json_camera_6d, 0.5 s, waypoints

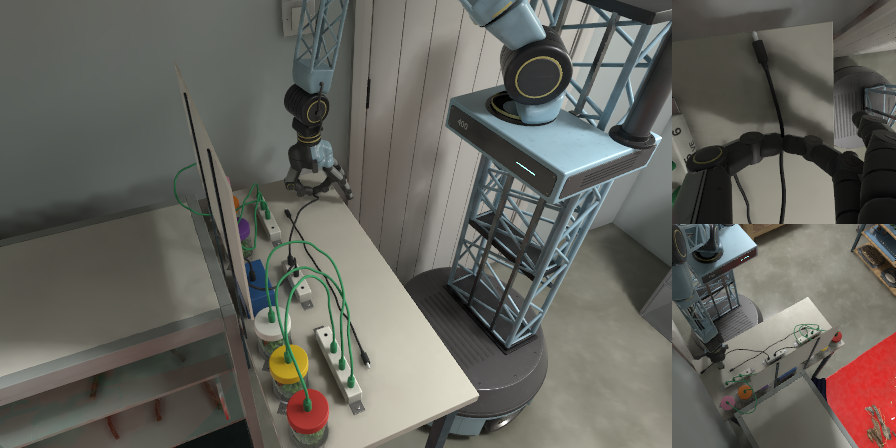R -63 -87 1286, 2 70 71, 97 -18 15, 0, tips 0 -12 158, 30 95 176, 0 7 160, -30 95 176. Camera 1678, 1 -74 -67
{"arm": {"position": [-0.063, -0.087, 1.286], "rotation": [-0.229, -0.692, 0.684, 0.973, -0.179, 0.145], "gripper": 0.000, "thumb": [0.000, -0.012, 0.158], "index": [0.030, 0.095, 0.176], "middle": [0.000, 0.007, 0.160], "ring": [-0.030, 0.095, 0.176]}}

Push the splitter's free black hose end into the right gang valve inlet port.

{"arm": {"position": [-0.038, -0.103, 1.283], "rotation": [-0.058, -0.708, 0.704, 0.998, -0.059, 0.024], "gripper": 0.000, "thumb": [0.000, 0.005, 0.146], "index": [0.030, 0.095, 0.176], "middle": [0.000, -0.019, 0.141], "ring": [-0.030, 0.096, 0.176]}}
